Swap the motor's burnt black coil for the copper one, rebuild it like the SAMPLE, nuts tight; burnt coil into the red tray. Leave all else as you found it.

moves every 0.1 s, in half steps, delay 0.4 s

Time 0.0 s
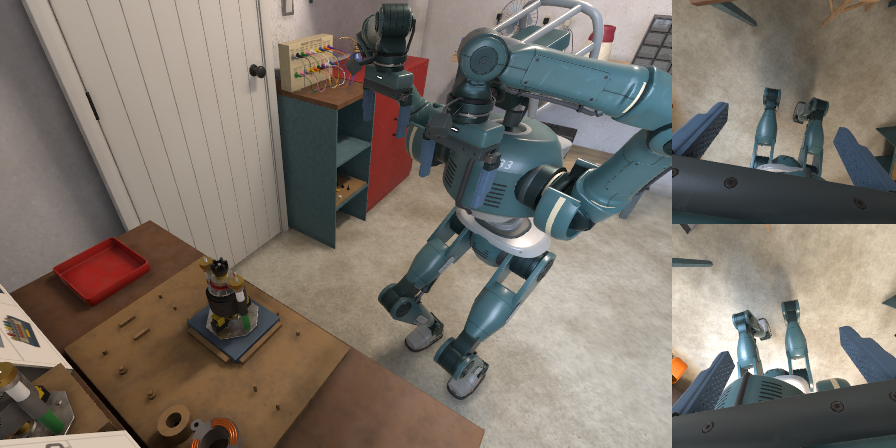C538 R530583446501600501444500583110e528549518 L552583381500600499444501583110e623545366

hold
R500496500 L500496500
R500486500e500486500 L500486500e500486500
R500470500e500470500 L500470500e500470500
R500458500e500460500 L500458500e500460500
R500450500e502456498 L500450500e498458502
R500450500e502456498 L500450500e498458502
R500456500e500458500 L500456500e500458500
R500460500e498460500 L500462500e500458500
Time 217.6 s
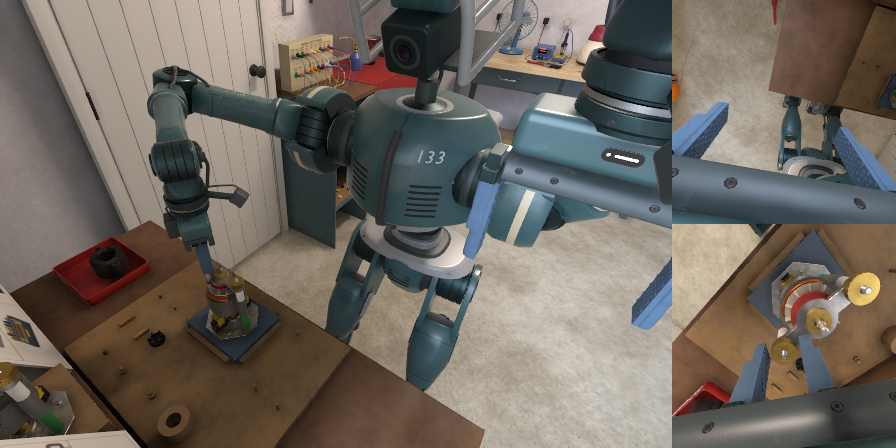C538 R441621370501600500570500428032e415561441 L543551296500600499418501557110e609524317

R500500500500380500500e500500500
R500500500500380500500
R500500500500380500500
R500500500500380500500
R500500500500380500500e498506502
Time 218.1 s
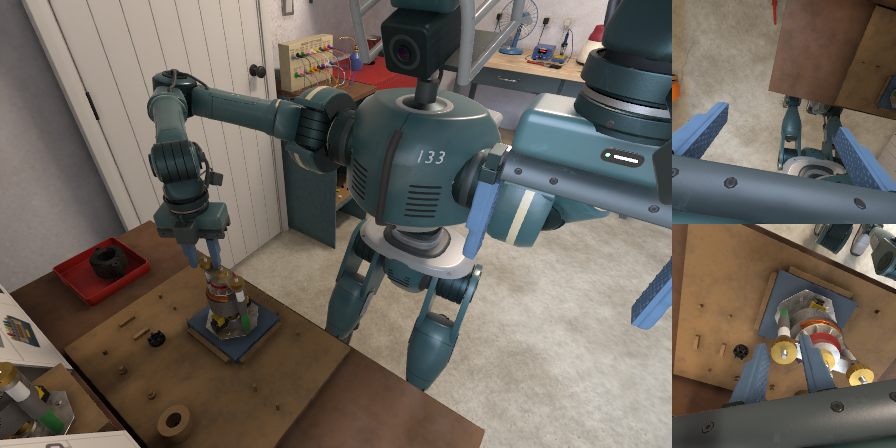C538 R441621370501600500595499531032e415563441 L543551296500600499418501557110e609524317

R500500500500380500500
R500500500500380500500e500500500
R500500500500380500500
R500500500500380500500
R500500500500380500500
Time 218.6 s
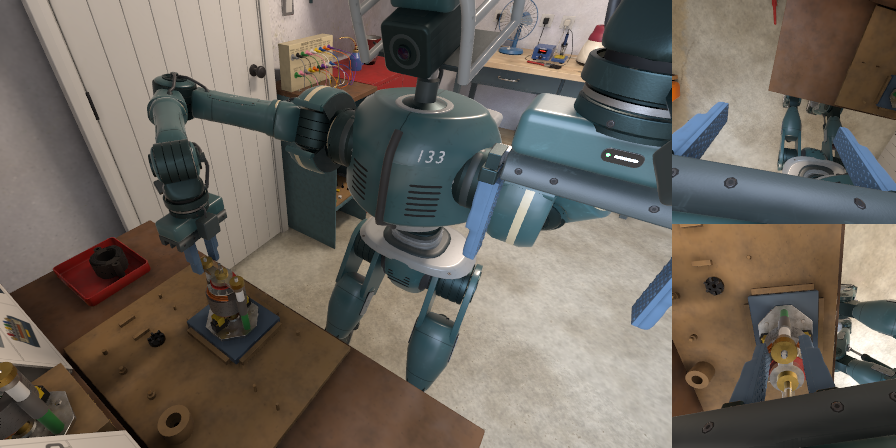C538 R441621370501600500524499597032e415565441 L543551296500600499418501557110e609524317

R500500500500380500500e500500500
R500500500500380500500
R500500500500388500481
R500500500500430500500
R500500500500474500500
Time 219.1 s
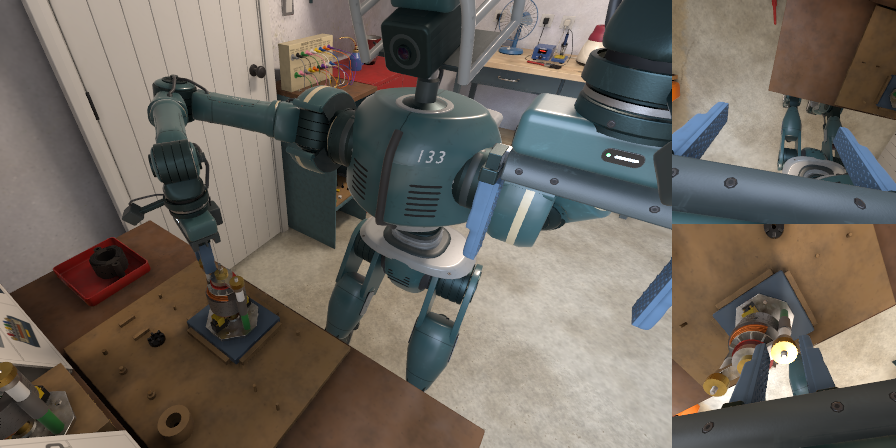C538 R441621370501600501417501556032e415566440 L543551296500600499418501557110e609524317

R500500500
hold
hold
R500500500500550500500
R500500500500598500500e502490500
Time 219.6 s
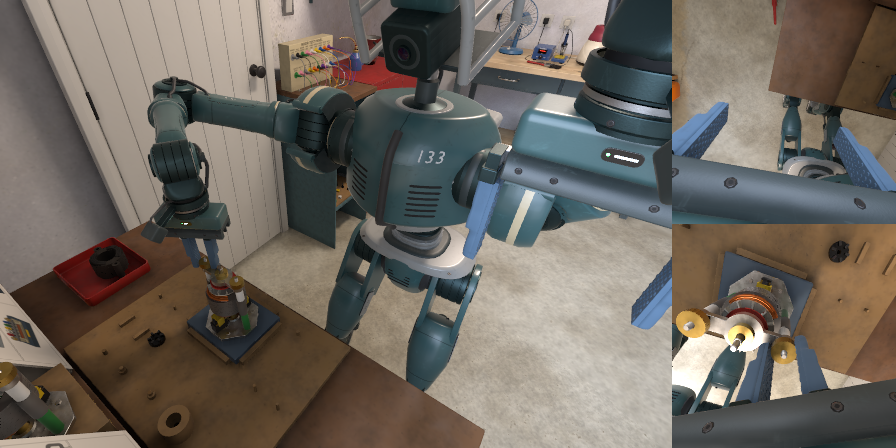C538 R441621370501600501400501505024e414567440 L543551296500600499418501557110e609524317

R500500500500616500500
R500500500500618500500
R500500500500618500500
R500500500500618500500e502490498
R500500500500618500500
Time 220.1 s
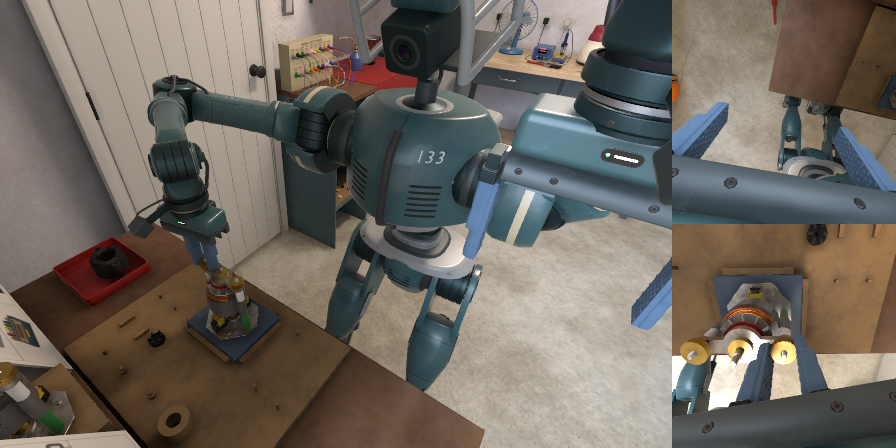C538 R441621370501600500425500567024e415565441 L543551296500600499418501557110e609524317

R500502500500618500500
R500502500500618500500
R500502500500618500500e502492498
R500502500500618500500
R500500500500618500500
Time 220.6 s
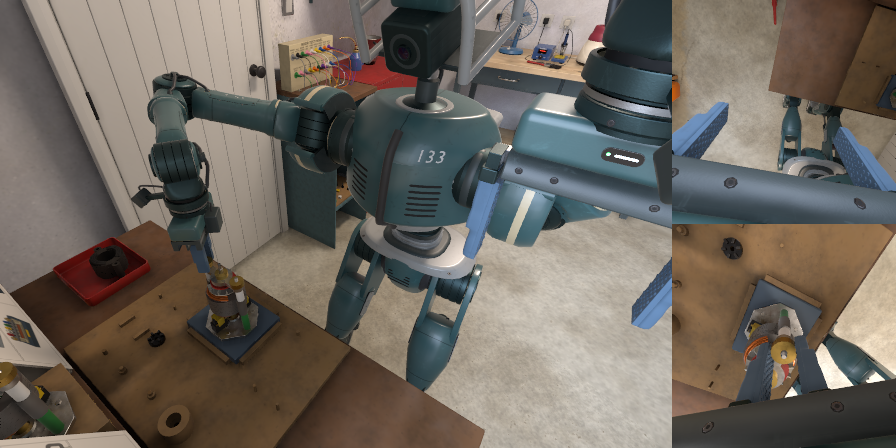C538 R441621370501600500514500599024e415564441 L543551296500600499418501557110e609524317

R500500500500618500500
R500502500500618500500e502490498
R500502500500618500500
R500502500500618500500
R500502500500618500500
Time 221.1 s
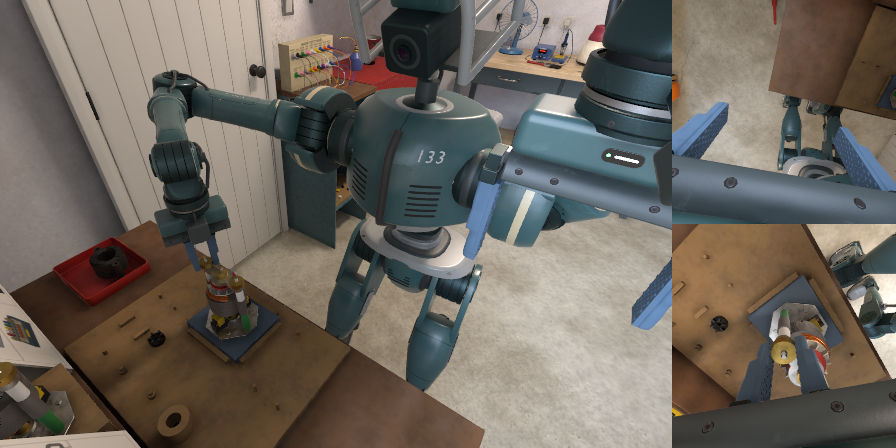C538 R441621370500600500595499532024e415563441 L543551296500600499418501557110e609524317

R500500500500618500500e502490500
R500500500498618500500
R500502500498618500500
R500502500500618498500e502494500
R500502500498618498500
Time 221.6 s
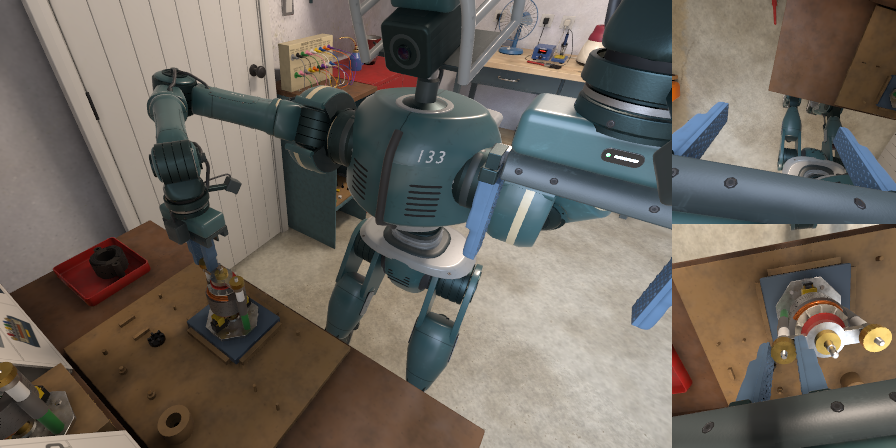C538 R441621370500600501564500423024e415561441 L543551296500600499418501557110e609524317

R500502500498618500500
R500500500500610500500
R500500500500572500500e502490500
hold
hold
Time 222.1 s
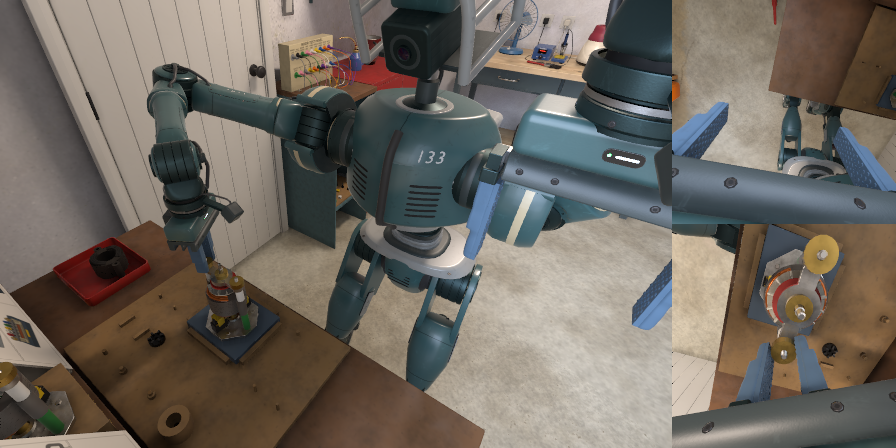C538 R441621370501600500472501404024e416560441 L543551296500600499418501557110e609524317

hold
R500500500500526500500
R500500500500548500500
R500500500500536500500
hold
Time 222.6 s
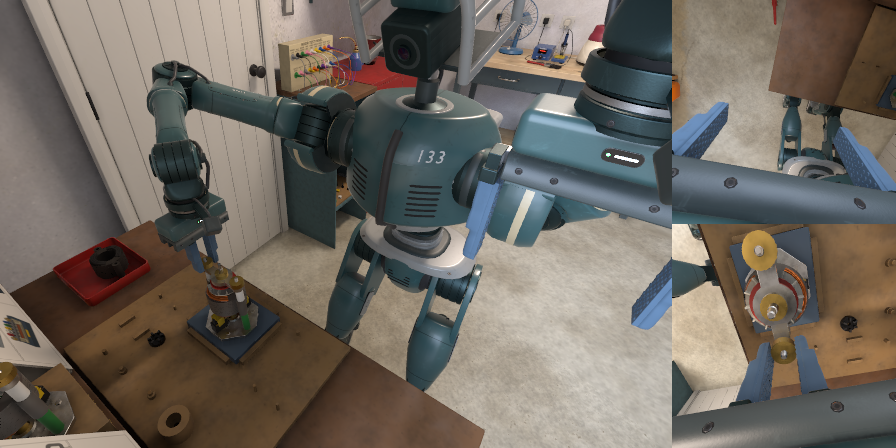C538 R441621370500600500442501418024e416559441 L543551296500600499418501557110e609524317

hold
R500500500500522500500
R500500500500540500500
R500500500500532500500
hold
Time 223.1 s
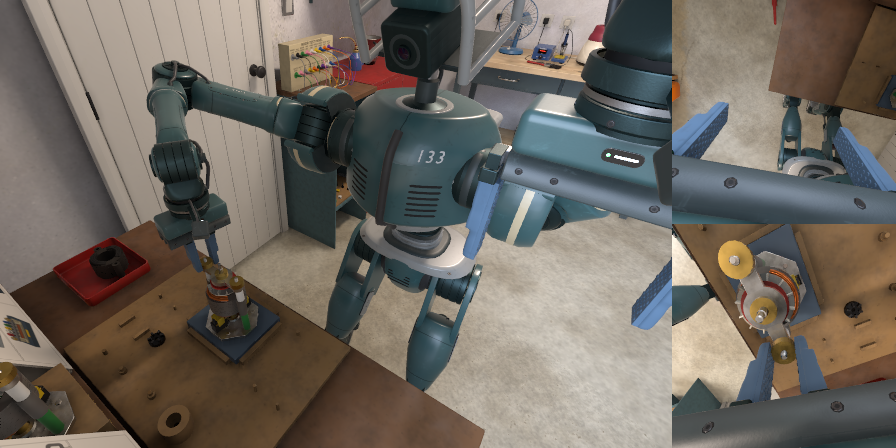C538 R441621370500600501426501432023e416559441 L543551296500600499418501557110e609524317

hold
R500500500500504500515
hold
hold
hold
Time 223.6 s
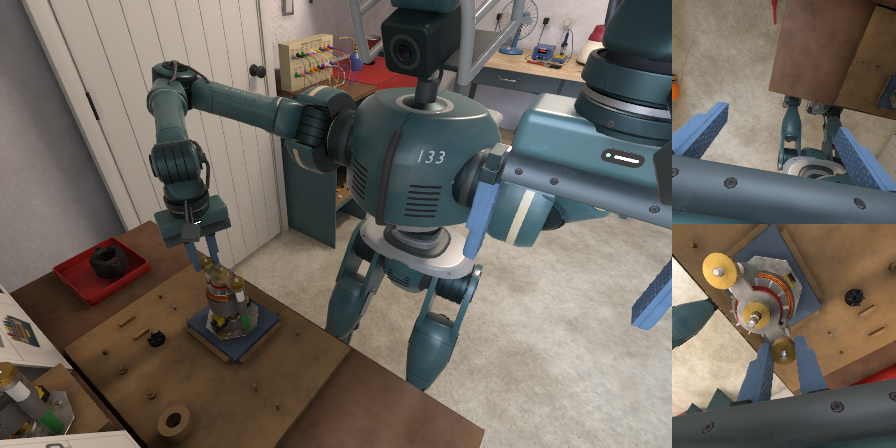C538 R441621370500600501417501445023e416559441 L543551296500600499418501557110e609524317

R500496500
R500470500
R498446498500496500509
R490454495500472500500
R483476491500442500500
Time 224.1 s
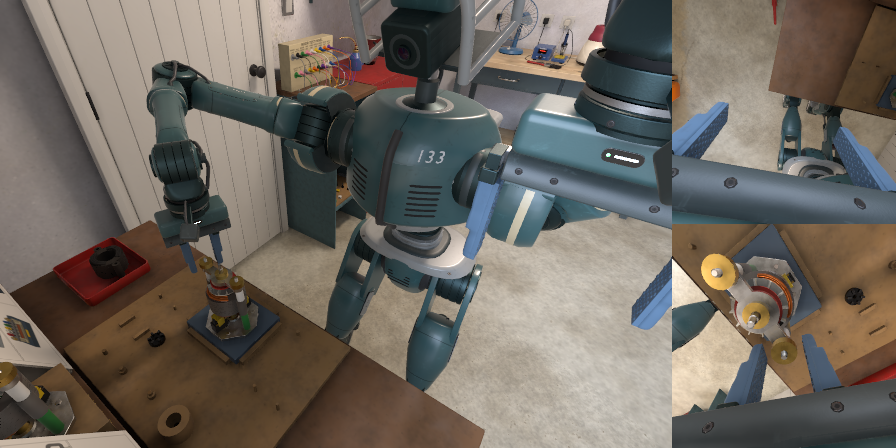C538 R441621370500600501416501446038e416558441 L543551296500600499418501557110e609524317

R477492486500416498500e501496492
R473498484500400500500
R471500484500392500500
R469502484500390500500
R469500482500390500500
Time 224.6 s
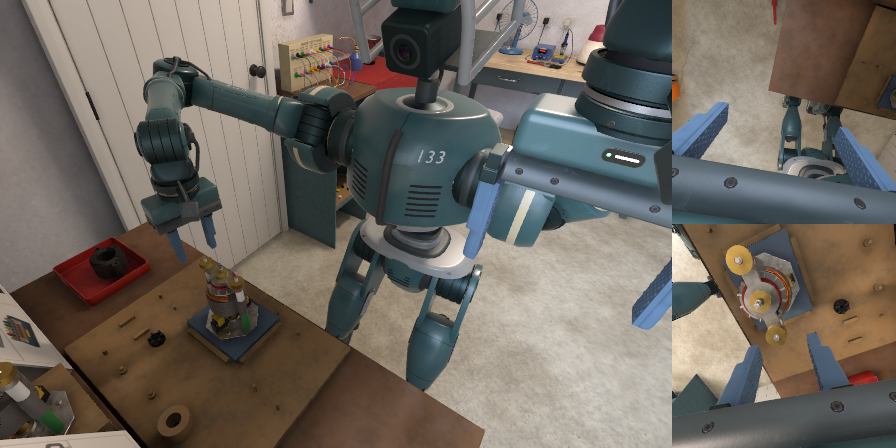C538 R437611367501600500450501413047e417556440 L543551296500600499418501557110e609524317

R469500482500392500500
R469500482500392500500e499502488
R467502481498390502500e499502488
R465504481498390502500e499504486
R463508481500390500500
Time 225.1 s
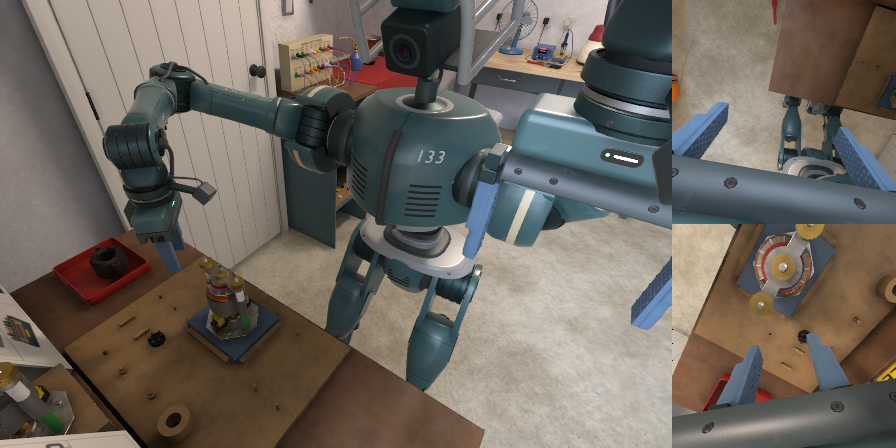C538 R429612363501600501538501408047e416559437 L543551296500600499418501557110e609524317

R465514481500390500500
R469516482500390500500
R473520484500392500500
R475522486500392500500
R479526488500390500500e499508490
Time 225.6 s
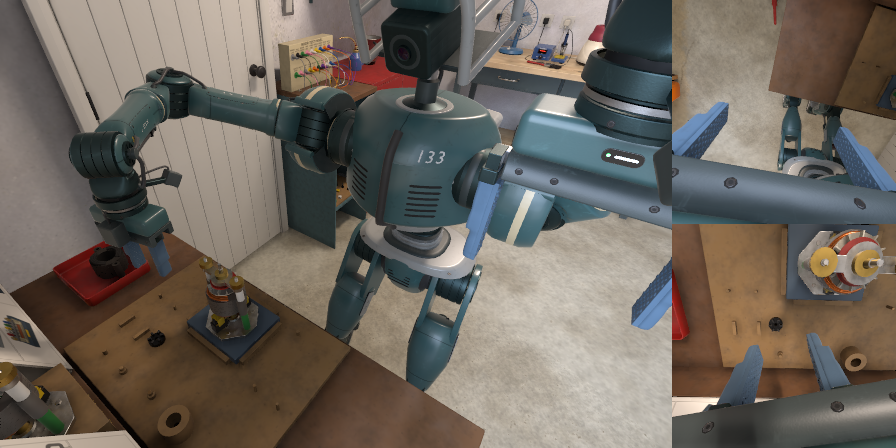C538 R419614357501600501600499494047e415561433 L543551296500600499418501557110e609524317

R485536491500398500500
R487562491498436500500
R488592493498476500500
R492608497
R498608500
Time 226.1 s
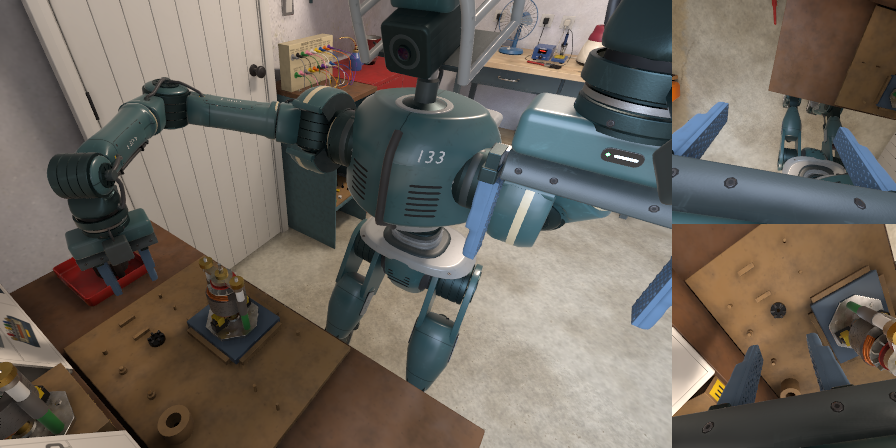C538 R414620354500600501567499574047e415565429 L543551296500600499418501557110e609524317

R500588500
R500564500
R500536500
hold
hold
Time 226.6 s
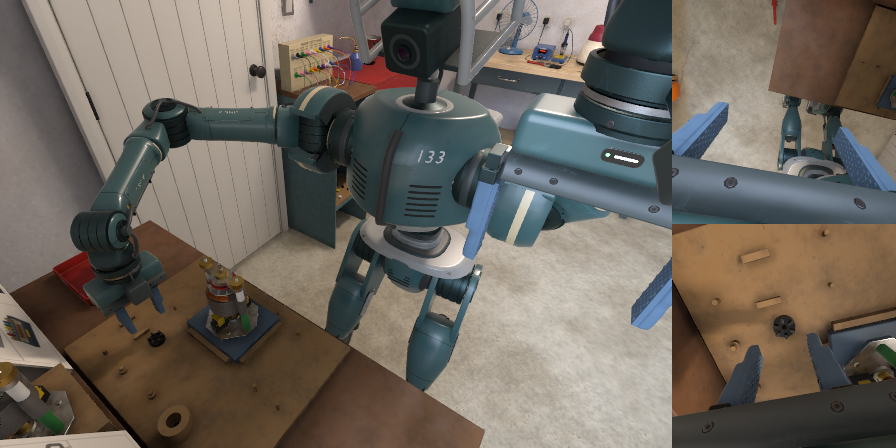C538 R413646353501600501559499581047e414575427 L543551296500600499418501557110e609524317

hold
hold
R500516500e501500492
R502532500
R502538500
R500532500
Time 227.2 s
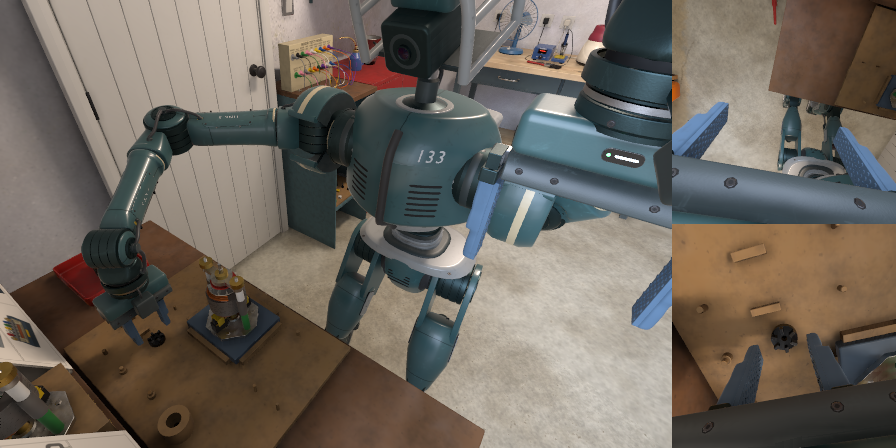C538 R413651353501600500559499581047e414577426 L543551296500600499418501557110e609524317

R500518500
hold
R500500500500498500472
hold
hold
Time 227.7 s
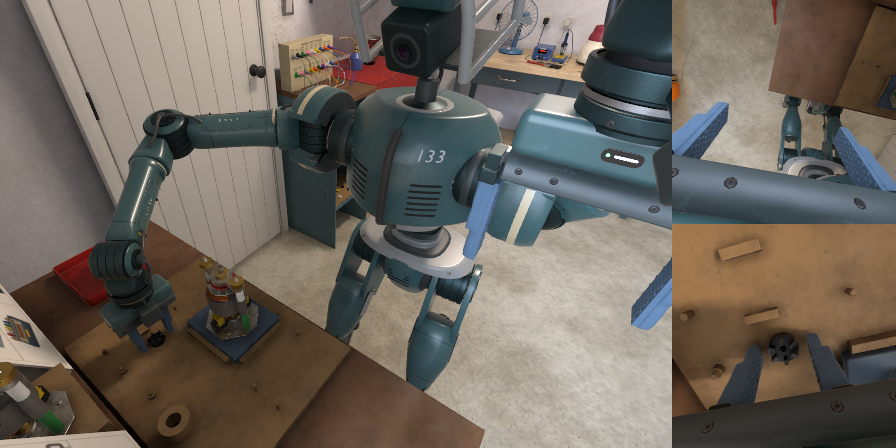C538 R413658353501600500559499581047e414579424 L543551296500600499418501557110e609524317

hold
hold
hold
hold
hold
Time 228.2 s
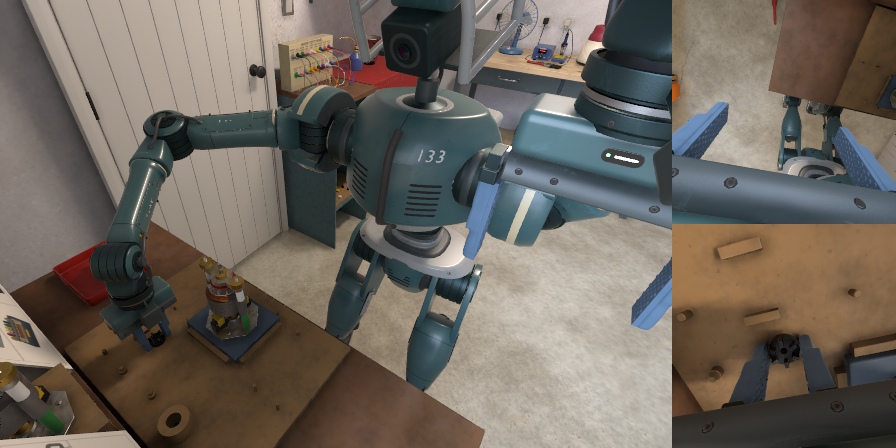C538 R413658353501600500558499581030e414579424 L543551296500600499418501557110e609524317

R500468500
R500434500
R500406500
R500396500
R500390500e503454508
R500388498
R502388498
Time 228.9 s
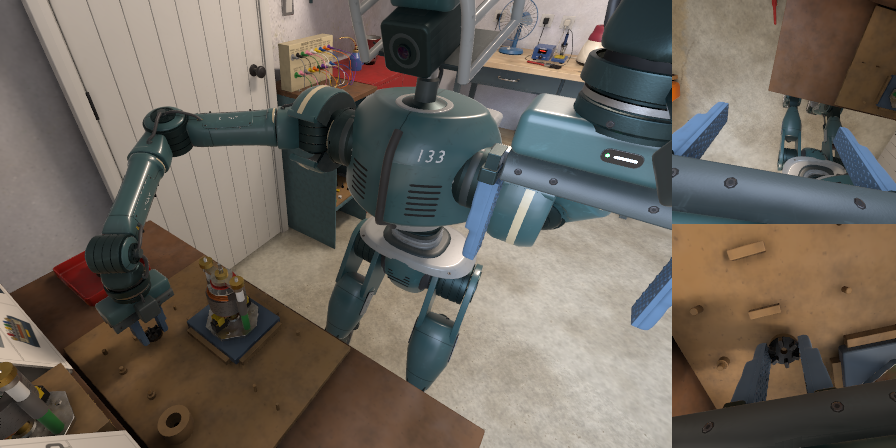C538 R413649353500600500558500581030e414575427 L543551296500600499418501557110e609524317

R508392501
R531402508
R557416516
R581446522
R598474526e503482512
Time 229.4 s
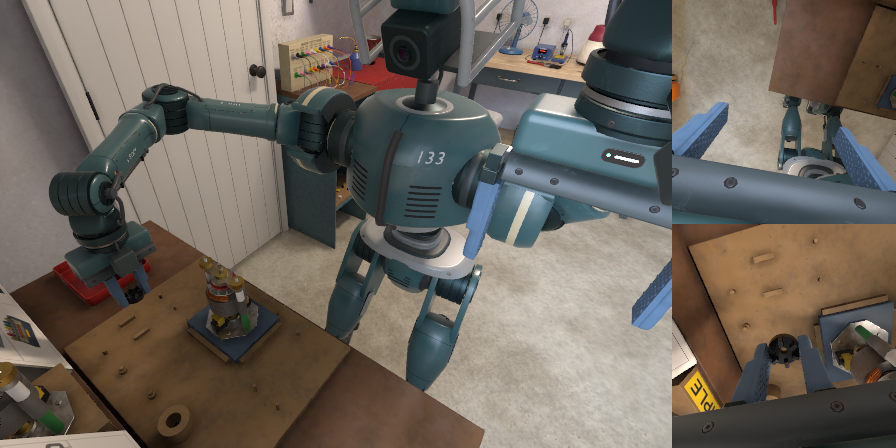C538 R413619353500600500558500581030e415564428 L543551296500600499418501557110e609524317

R606492528e503484510
R604498528e504484504
R587502523
R565502517
R533502509
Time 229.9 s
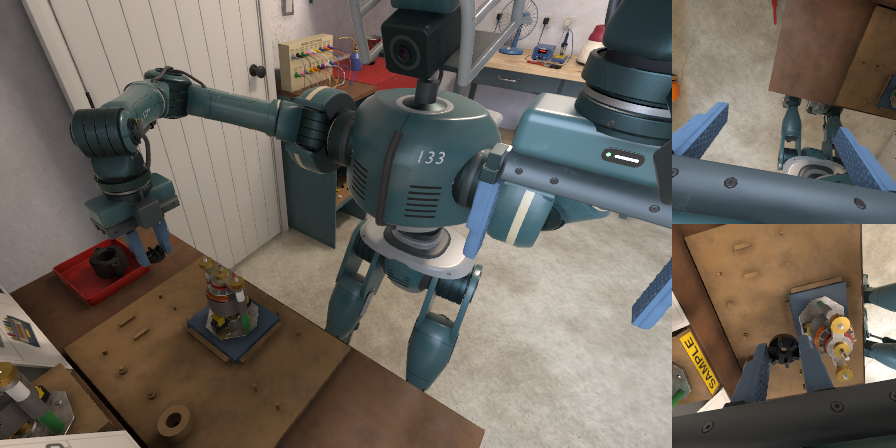C538 R435603359500600500558500581030e416557431 L543551296500600499418501557110e609524317

R512500503
hold
hold
hold
R500530500
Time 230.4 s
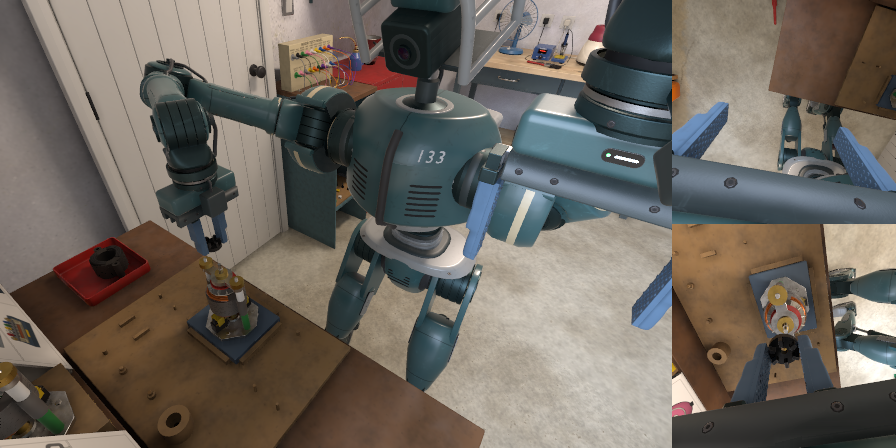C538 R449603363500600501558499581030e417556431 L543551296500600499418501557110e609524317

R500556500
R500556500
R500542500
R500534502
R500530500
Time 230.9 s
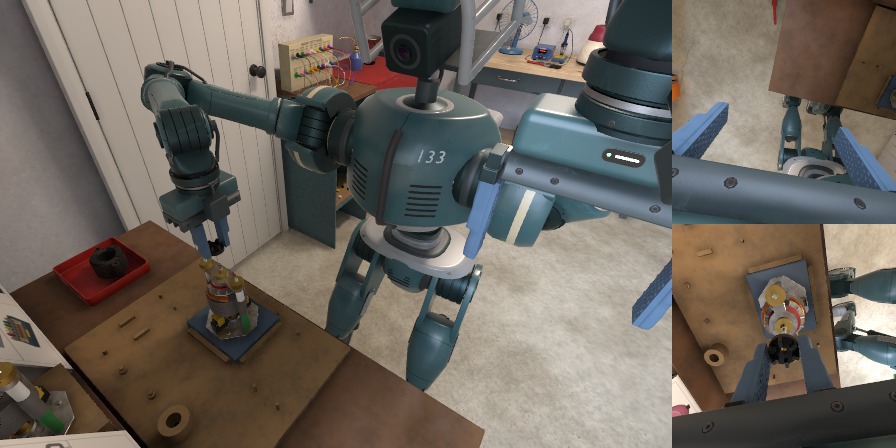C538 R450611363501600501558499581030e416558431 L543551296500600499418501557110e609524317

R500528500
R500528502
R500530502
hold
hold
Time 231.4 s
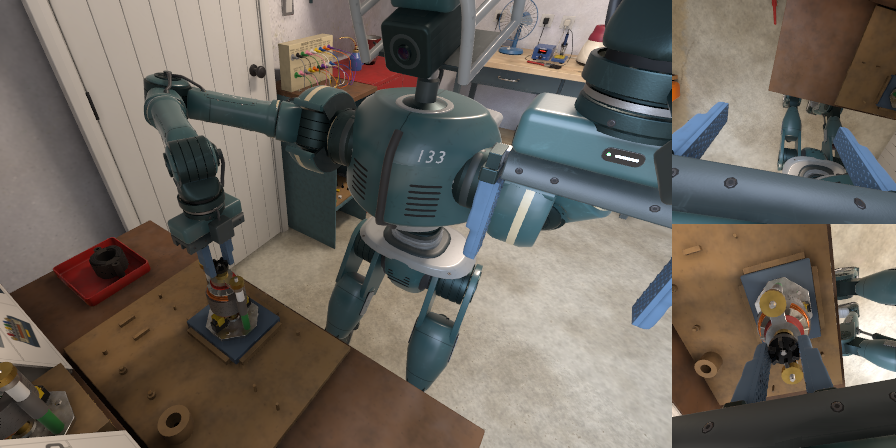C538 R450617363500600500558500581030e415561431 L543551297500600499418501557110e609524317

R500518502
R500506502
R500496502
R500488500e502488504
R500486500
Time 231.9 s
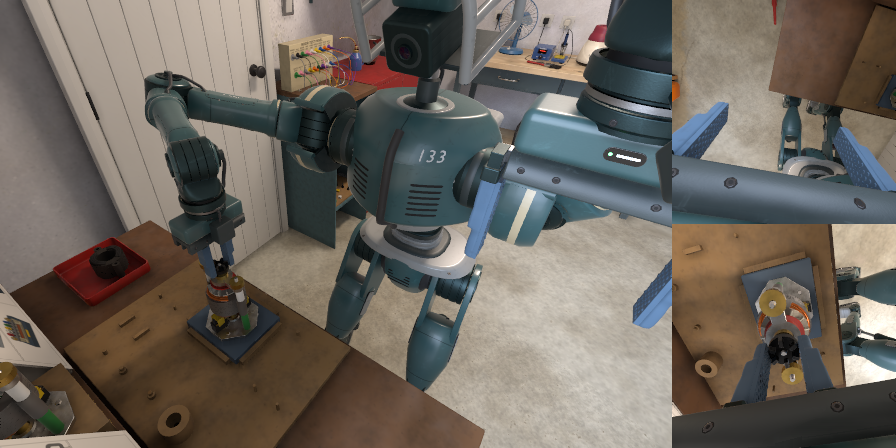C538 R450617363500600500558500581030e415562430 L543551297500600499418501557110e609524317

hold
hold
R500498500
R500502500500500500517
hold
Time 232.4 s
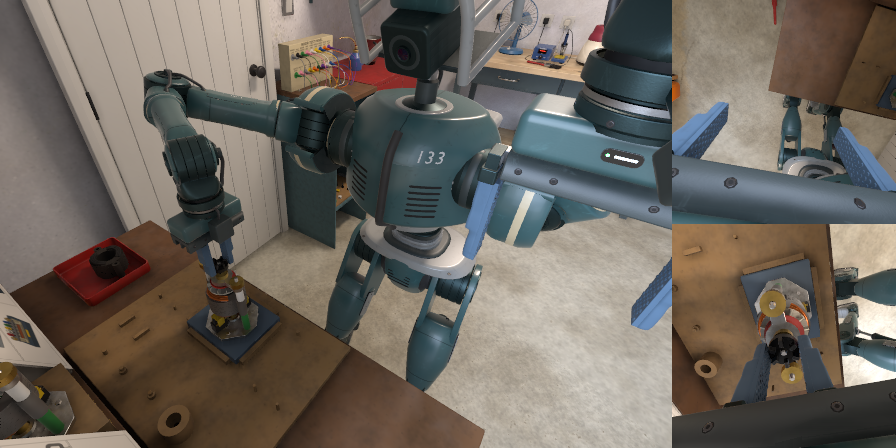C538 R449616364501600501558499581030e415560431 L543551296500600499418501557110e609524317

hold
R500502500
R500498500
R500478500
R500454500
R502432502
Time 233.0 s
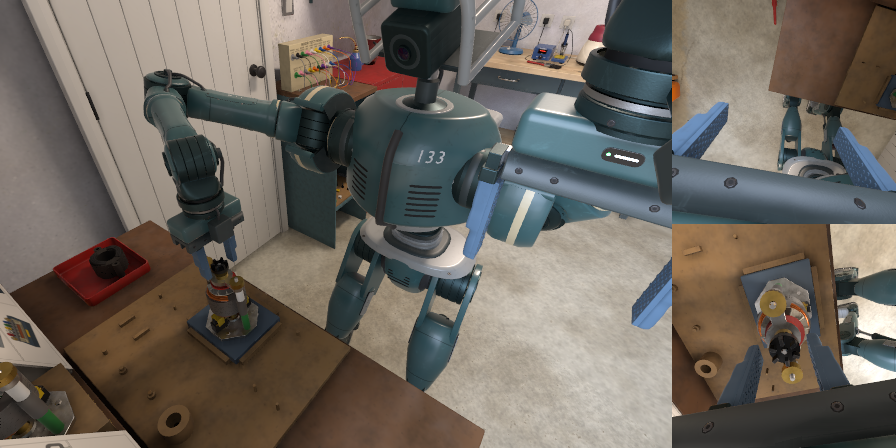C538 R449616363501600501558499581047e415561431 L543551296500600499418501557110e609524317

R504418504
R513416517
R526424532e511466517
R539444547
R546464556
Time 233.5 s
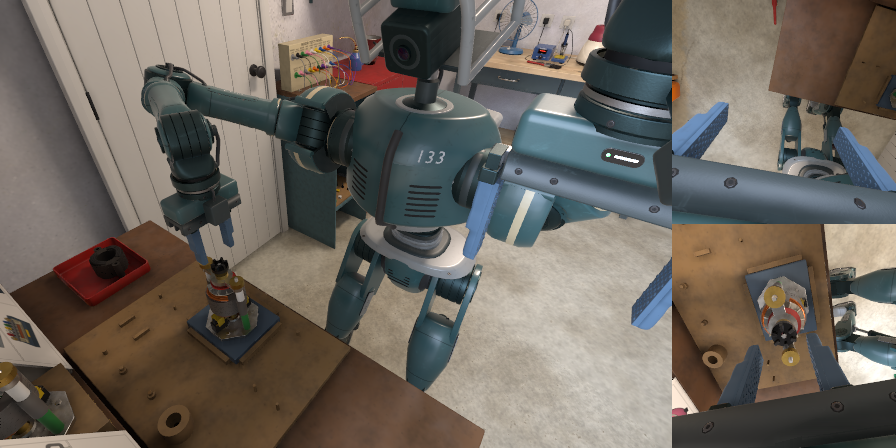C538 R450603364501600501558499581047e417556431 L543551296500600499418501557110e609524317

R540482549
R529490536
R515496517
hold
R500502500
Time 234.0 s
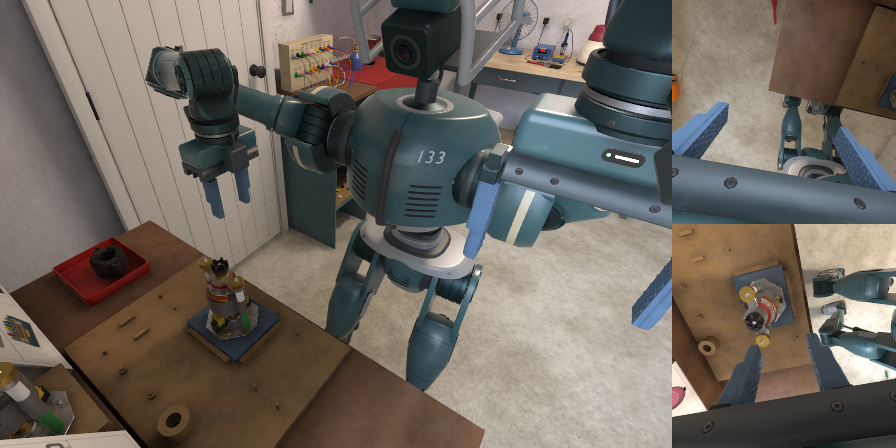C538 R460589376500600501558499581047e418550437 L543551296500600499418501557110e609524317

R500502500500500500500
hold
hold
R500500500
hold
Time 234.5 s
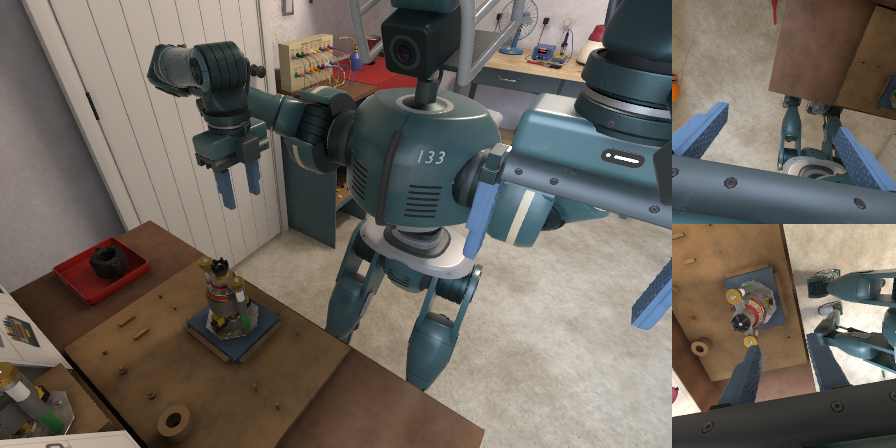C538 R461588378500600501558499581047e419550438 L543551296500600499418501557110e609524317

hold
hold
hold
hold
hold
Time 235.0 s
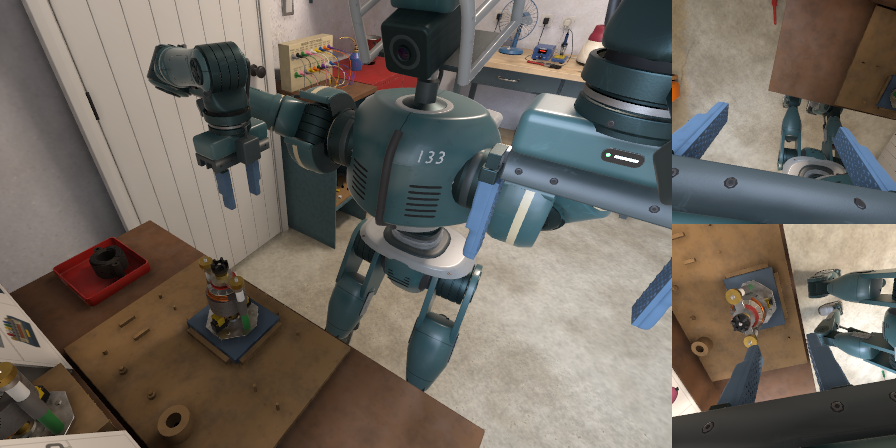C538 R461588378500600501558499581047e419550438 L543551296500600499418501557110e609524317

hold
hold
hold
hold
hold
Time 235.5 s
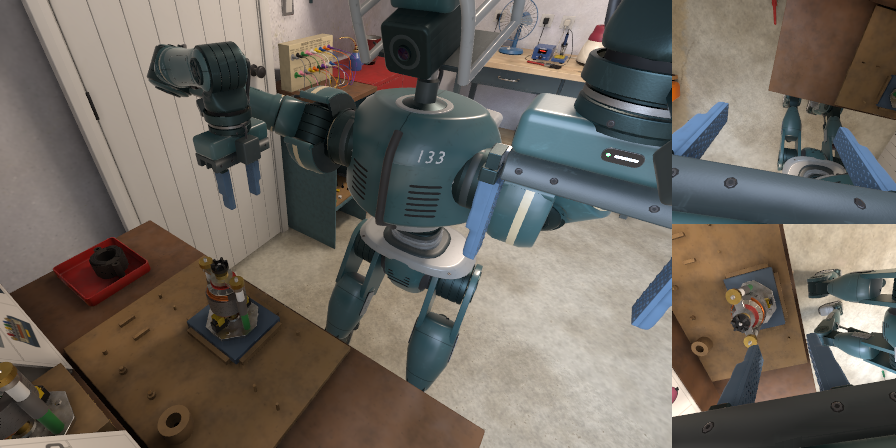C538 R461588378500600501558499581047e419550438 L543551296500600499418501557110e609524317

done
